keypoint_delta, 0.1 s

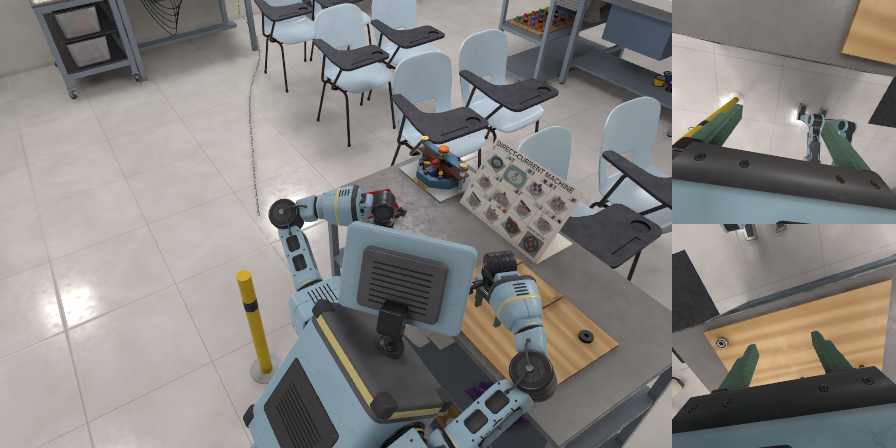R 392 1225 936, 0 100 0, -46 0 89, 74. L 101 1223 1191, 0 100 0, 46 0 -89, 110. Base. Camera 1395, -3 67 74, 100 4 0

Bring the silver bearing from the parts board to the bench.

R519515476492500515508500484 L500500500
